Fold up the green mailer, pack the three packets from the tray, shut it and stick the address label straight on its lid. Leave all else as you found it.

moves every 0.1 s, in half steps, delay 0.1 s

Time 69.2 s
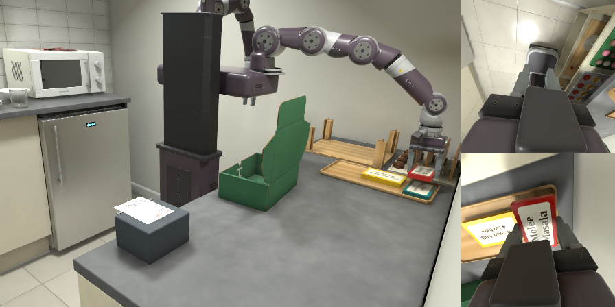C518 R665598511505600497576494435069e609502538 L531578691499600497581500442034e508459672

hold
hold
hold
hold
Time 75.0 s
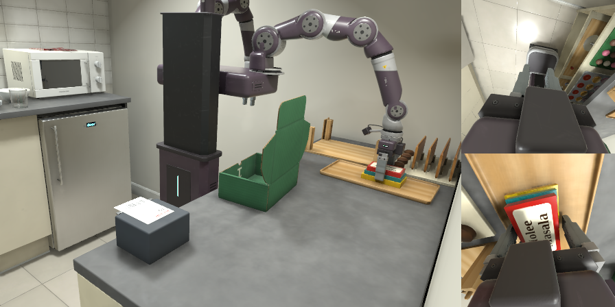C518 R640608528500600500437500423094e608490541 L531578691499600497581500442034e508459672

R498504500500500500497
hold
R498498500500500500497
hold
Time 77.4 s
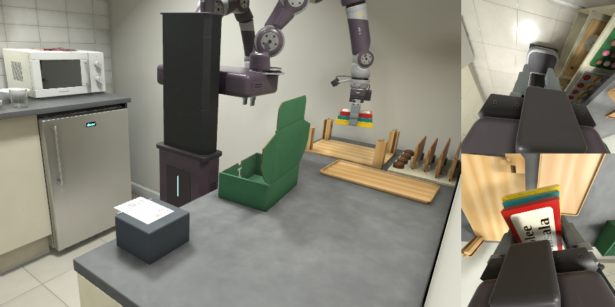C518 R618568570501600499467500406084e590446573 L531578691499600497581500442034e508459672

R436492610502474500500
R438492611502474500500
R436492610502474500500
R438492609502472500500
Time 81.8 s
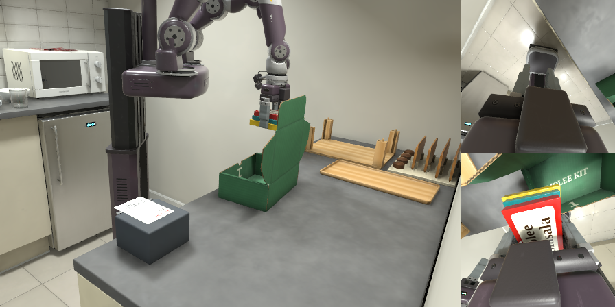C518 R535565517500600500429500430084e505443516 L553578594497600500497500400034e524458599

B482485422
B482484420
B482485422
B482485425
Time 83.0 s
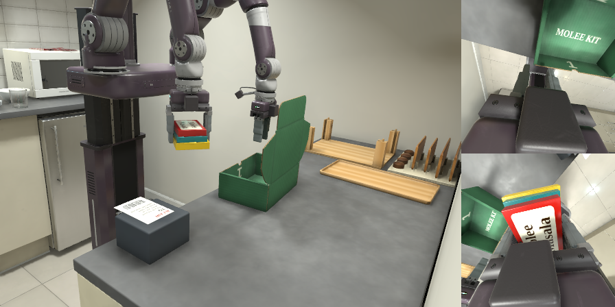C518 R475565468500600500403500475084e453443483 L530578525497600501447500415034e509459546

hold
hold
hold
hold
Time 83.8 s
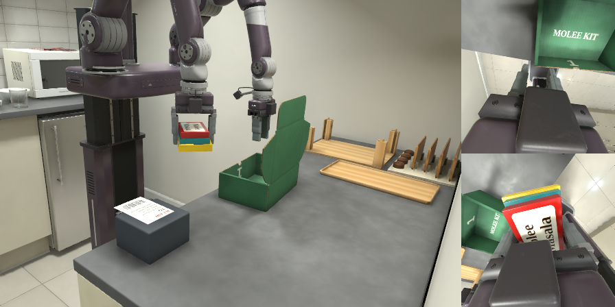C518 R482568471499600500401499485084e458446485 L531578528505600494437499422039e509456550

R543512526500518498500 L511492523493526478500
R536510521500516498500 L506494518494524480500
R534512520500516498500 L507496516494522482500
R546514525500520498500 L510494519495524478500
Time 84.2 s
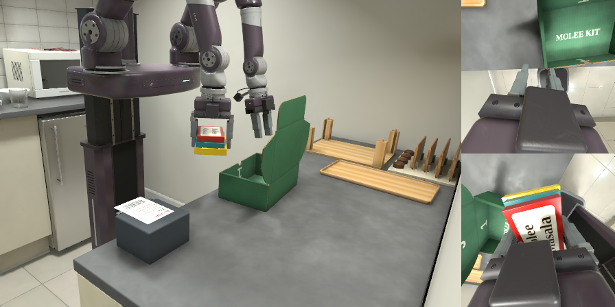C518 R493572477499600500400499502084e466452489 L535576533521596483422506438039e507454556

R570520536500530498500 L516492530496536464500
R589528549500538500500 L522488540499546451500
R598534555500542500500 L525488545505550444500
R600532556500542498500 L522488540508542448500
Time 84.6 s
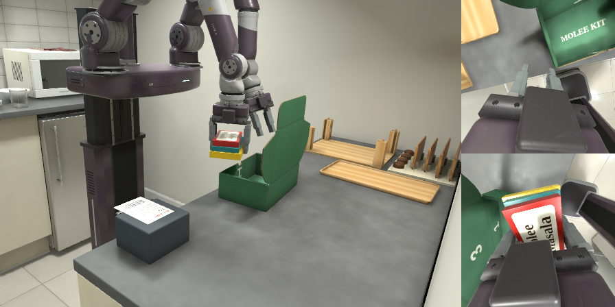C518 R509577485499600500403499525084e476462496 L539575539541587472412529462039e508456561

R599532553501542496500 L509492523505522468500
R586528546500538498500 Le460510530
R549516528500522498500 L498498498
L498498498500500500500
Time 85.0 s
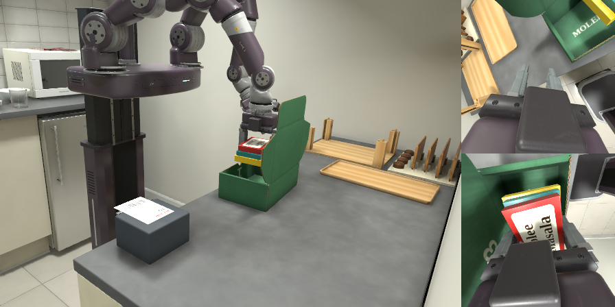C518 R527584495499600500413499549084e483472501 L541574543552579467415547476039e510459563

hold
hold
hold
hold
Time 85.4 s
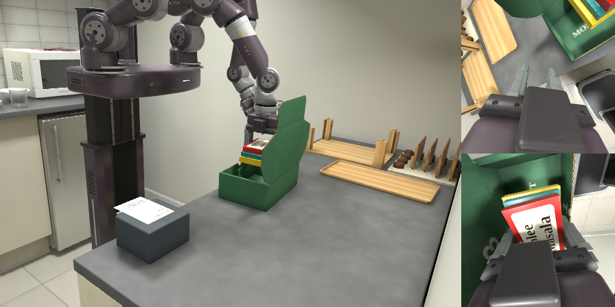C518 R529584496500600500414500552084e484474502 L541574543552579467415547476039e510459563

R498498498 L500500500
R497498495 L500500498
L500498500
hold
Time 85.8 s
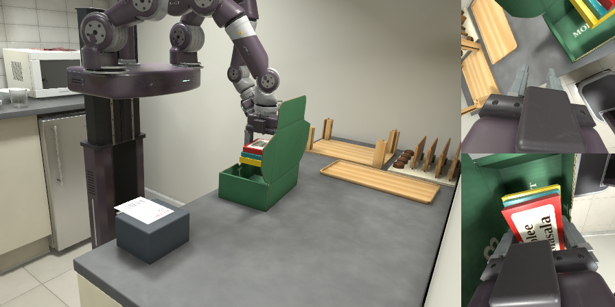C518 R529585495500600500414500552084e484474502 L542574543552579467415547476039e510459563

hold
R496504501
R498538502
R498576502
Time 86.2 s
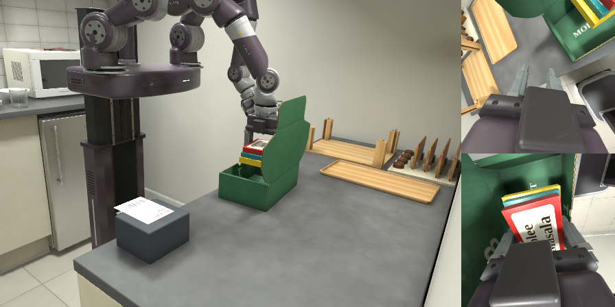C518 R529585495500600500414500552084e484474501 L542574543552579467415547476039e510459563

R497594503
R499592504
R498572502498502498500
R498548502
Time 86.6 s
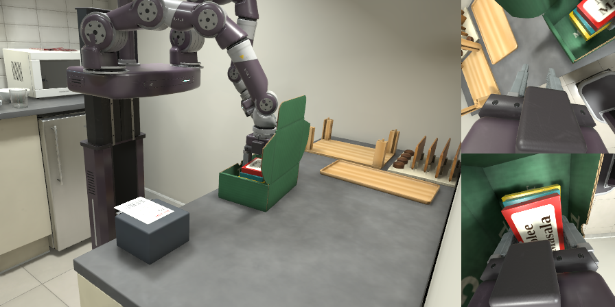C518 R529605496499600500414499552084e488493501 L542574543552579467415547476039e510459563

R496522501500500498500
hold
hold
hold
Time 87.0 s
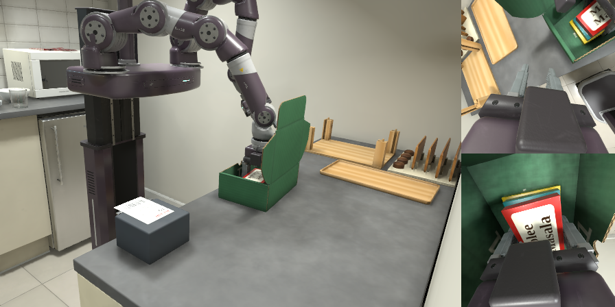C518 R529610496500600500415500552084e488495501 L542574543552579467415547476039e510459563

R498498500500500500510
hold
R498498500
hold
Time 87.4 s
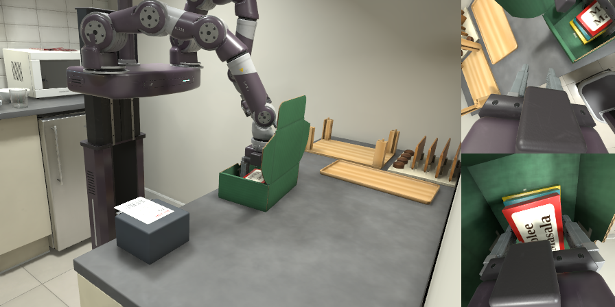C518 R529610496500600500415500552094e488496501 L542574543552579467415547476039e510459563

R498478500
R498438500
R493410496
R484402490
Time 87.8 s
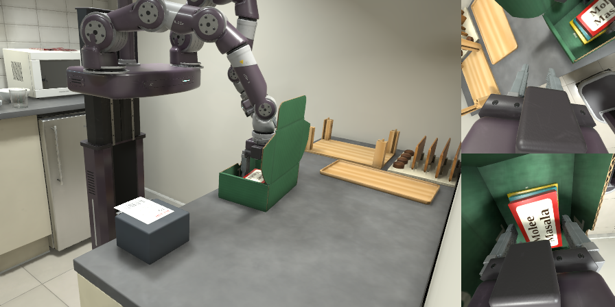C518 R529602496500600500415500552094e488490501 L542574543552579467415546476039e510459563

R473414482498484498476 L496498499
R464438471494456490500
R461460464491432484464
R460476466490422481500
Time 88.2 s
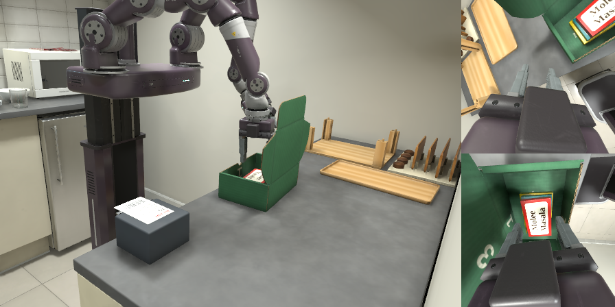C518 R523586490508600498404509526043e481469499 L542574543552579467415547476039e510459563

R462482467488420483497
R462484467481422483500
R464484467475422484500
R464486469471422485500
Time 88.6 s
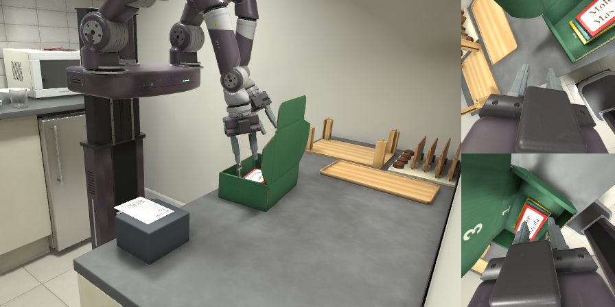C518 R516583484522598495405520475040e476464495 L542574543552579467415547476039e510459563

R464486469468422487500e480480479 Le498500500
R462484467465424490500
R464484467461428491500
R464486469457428492500
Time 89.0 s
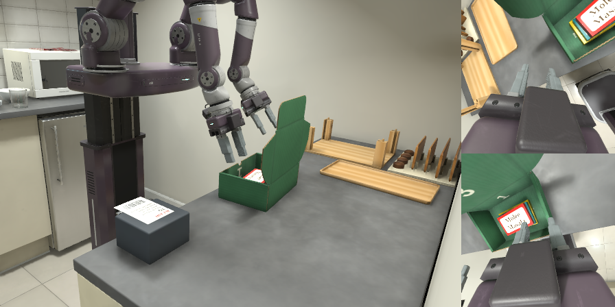C518 R509580478535593488437515424040e471459491 L542574543552579467415547476039e510459563

R464486469454428494500
R464486469451432497500
R464486469449436501500
R464484469444436502500
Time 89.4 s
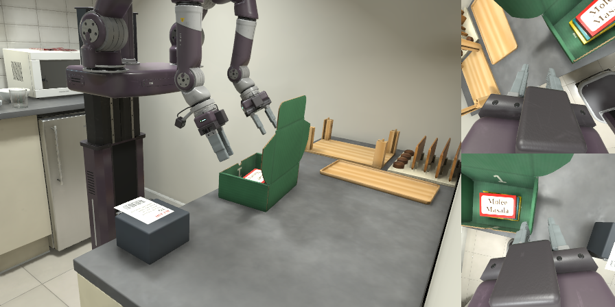C518 R501576470548585478489482402040e465458487 L542574543552579467415547476039e510459563

R478478462459442501500 L513488495494506509500
R499468452486452499500 L540470487486516524500
R512460445508460500500 L557458484482522533500
R518460447522470503500 L560458489486524534500
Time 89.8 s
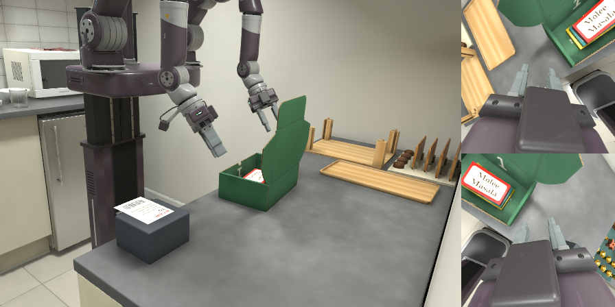C518 R500570461557581487524468408040e457455477 L549569540537582456407532481039e514454571

R522460448528476504500 L556462490487524530500
R528464451528474504500 L552468487490528526503
R535470457524464503500 L548476480493536523500
R537478463519458504503 L544482477494542519500
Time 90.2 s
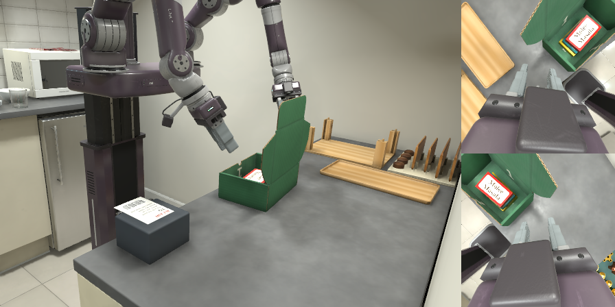C518 R506563451554583515544487411040e454452464 L561562536510583445401512500042e524452576

R542486471515450506500 L541488472496550516500
R546494478511442507500 L538494470499556512503
R547498482509438506500 L536498467500558510500
R542500485507444506500 L533502471500554508500
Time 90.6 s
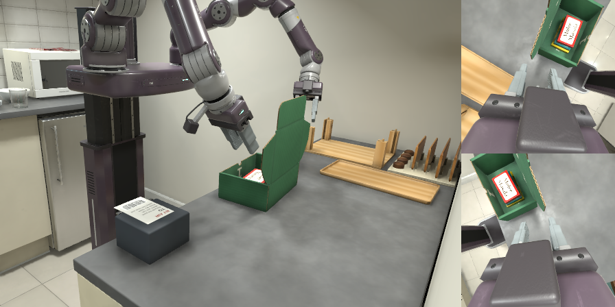C518 R516561445539582542576498435043e460465457 L569561530480582447408502538045e532466574

R524502493503464503500 L519504482501534504500
R508504502 L504504493
L494498499
hold
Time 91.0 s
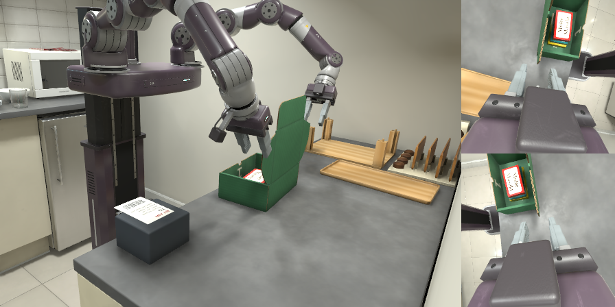C518 R520562444530582549585500448043e463473456 L572562527470582451414500552045e535474572

hold
hold
hold
hold
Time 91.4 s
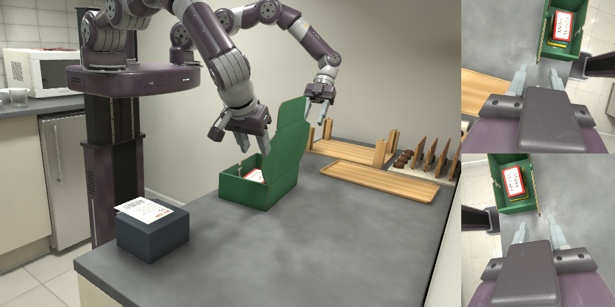C518 R520562444530582549585500448043e463473456 L572562527470582451414500552045e535474572

hold
R497496503
hold
hold
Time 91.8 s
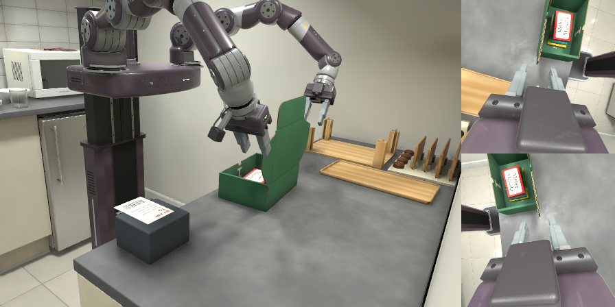C518 R520562444530582549585499448043e463473456 L572562527471582451414500552045e535474572

hold
R504514511500500500497 L492512492500500500495
R510528521500500500492 L485526484500500500490
R513536524502500502500 L484534480
R514534522502500502495 L486534480502500502495
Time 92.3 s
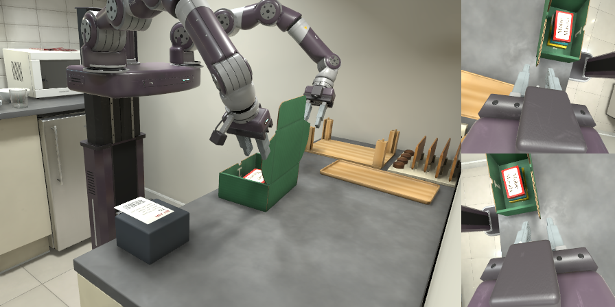C518 R521566447530582549585500448035e465477457 L570565525470582451414500552035e535476569

R513534524 L486534480
R512530521500500500470 L486530482500500500470
R505520513 L488518491
hold
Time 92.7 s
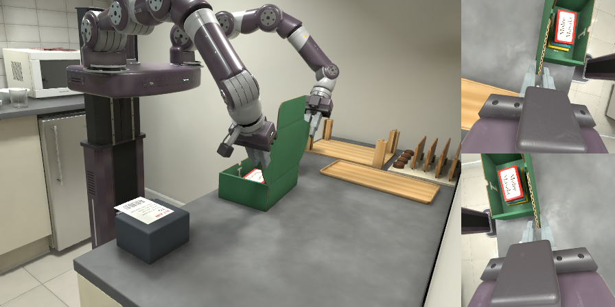C518 R524573450529582549585501448006e468481458 L568572521470582451414499552006e535480567

hold
L497506495
hold
R500508508500502502500 L495506495502498500500
